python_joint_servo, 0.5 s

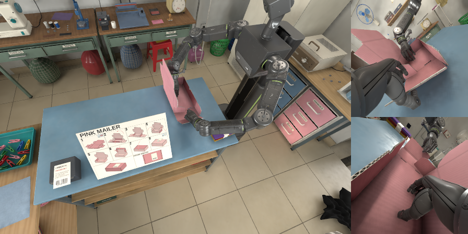R joints 74 26 -92 69 107 -48 -51, 572 -45 835, 3 0 -100, 15 99 1, 53, tips 13 6 105, 17 70 106, 4 74 106, -10 73 102, -23 74 92. L joints 62 49 -75 68 136 -59 -86, 558 210 867, 6 -36 -93, -16 92 -37, 26, tips 15 -12 90, 13 -65 91, 5 -37 62, -8 -34 56, -18 -32 50. Torso joints 705. Base. Camera 870 713 1777, -21 -50 -84, -95 30 6
right.servo_j([1.284, 0.462, -1.600, 1.212, 1.874, -0.837, -0.899])
right.gripper.move(0.053)
right.move_thumb(0.013, 0.006, 0.105)
right.move_index(0.017, 0.070, 0.106)
right.move_middle(0.004, 0.074, 0.106)
right.move_ring(-0.010, 0.073, 0.102)
right.move_little(-0.023, 0.074, 0.092)
left.servo_j([1.075, 0.863, -1.304, 1.195, 2.379, -1.036, -1.508])
left.gripper.move(0.026)
left.move_thumb(0.015, -0.012, 0.090)
left.move_index(0.013, -0.065, 0.091)
left.move_middle(0.005, -0.037, 0.062)
left.move_ring(-0.008, -0.034, 0.056)
left.move_little(-0.018, -0.032, 0.050)
torso.move(0.705)
base.move(0.000, 0.000, 0.000)

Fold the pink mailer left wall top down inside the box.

right.servo_j([1.268, 0.441, -1.618, 1.180, 1.859, -0.834, -0.907])
right.gripper.move(0.026)
right.move_thumb(0.014, 0.024, 0.103)
right.move_index(0.017, 0.063, 0.105)
right.move_middle(0.003, 0.067, 0.105)
right.move_little(-0.023, 0.073, 0.091)
left.servo_j([1.102, 0.858, -1.322, 1.224, 2.342, -1.017, -1.451])
left.gripper.move(0.025)
left.move_thumb(0.016, -0.013, 0.090)
left.move_index(0.013, -0.066, 0.091)
left.move_middle(0.005, -0.037, 0.063)
left.move_little(-0.018, -0.032, 0.051)
torso.move(0.704)
base.move(0.000, 0.000, 0.001)
